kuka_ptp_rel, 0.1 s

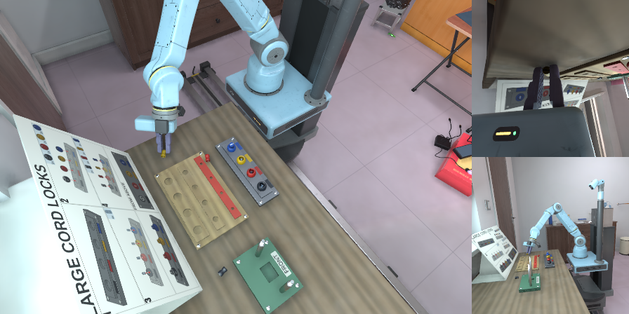R joints 14 30 38 110 -2 21 -44, 573 198 16, 33 43 -84, -79 61 0, 11. Torso joints 277. Base. Camera 682 671 695, -32 -43 -85, -83 55 4

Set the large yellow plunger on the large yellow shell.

PTP_REL {A1 -1.24, A2 -1.21, A3 -1.31, A4 -0.25, A5 -0.16, A6 0.93, A7 1.23}
GRIP(6.5)
